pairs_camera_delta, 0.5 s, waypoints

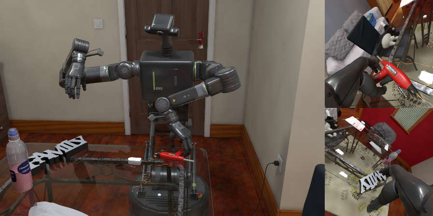R -382 -74 1458, 1 94 35, -8 35 -93, 96, tips 15 -12 123, 21 106 124, 4 106 125, -13 107 122, -28 104 102. L 76 196 1387, 1 94 35, -75 -22 62, 49, tips 15 -15 124, 24 -79 126, 6 -79 125, -9 -40 59, -22 -41 54. Camera 685, -1 -94 -35

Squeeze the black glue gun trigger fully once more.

R: position x=+0 y=+0 z=+0 rotation rx=+0.0 ry=+0.0 rz=+0.1 | L: position x=+0 y=+0 z=+0 grip=-15 thumb thumb_x=+0 thumb_y=-10 thumb_z=+0 index index_x=+0 index_y=+8 index_z=+0 middle middle_x=+0 middle_y=+8 middle_z=+0 ring ring_x=+0 ring_y=+0 ring_z=+7 little little_x=+0 little_y=+2 little_z=+5
